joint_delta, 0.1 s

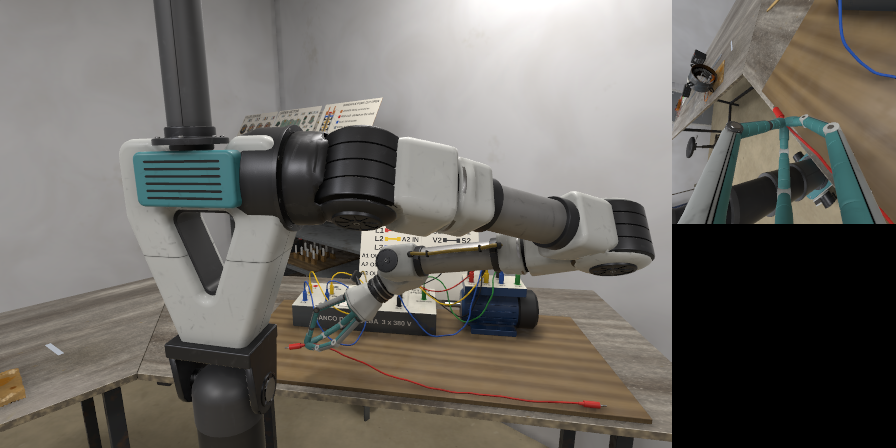R joints 59 64 -95 136 83 -32 143, 341 -14 1000, -5 77 -64, 8 -64 -77, 0, tips 0 -2 200, 4 4 201, -5 3 201. Torso joints 524. Base. Camera -462 -307 1461, 94 26 -21, 26 -97 -3

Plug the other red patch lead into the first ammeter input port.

R581468525477575417415555t500529486i463477477m538478477 T499 B500500500
